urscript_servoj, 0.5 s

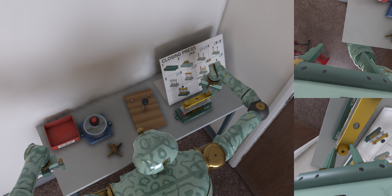R joints 120 78 -114 92 -118 103 27, 463 -502 142, 0 0 -100, 72 70 0, 40. L joints 19 132 -15 130 143 -74 44, 335 399 231, 0 0 -100, 0 -100 0, 110. Torso joints 272. Base. Camera -220 235 1559, 47 -25 -85, -42 -91 3
servoj([2.0932, 1.3546, -1.9829, 1.6075, -2.0648, 1.7977, 0.4727]) # right
rq_move(162) # right
servoj([0.3359, 2.2993, -0.2553, 2.2665, 2.4994, -1.2987, 0.7662]) # left
rq_move(0) # left
set_torso([0.272])
set_base([0.000, 0.000, 0.0000])

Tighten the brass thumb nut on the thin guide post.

servoj([2.1216, 1.3477, -2.0311, 1.6008, -2.0414, 1.7730, -0.6731]) # right
servoj([0.3267, 2.2948, -0.2549, 2.2668, 2.4894, -1.2932, 0.7687]) # left
set_torso([0.274])
set_base([0.000, 0.000, -0.0001])
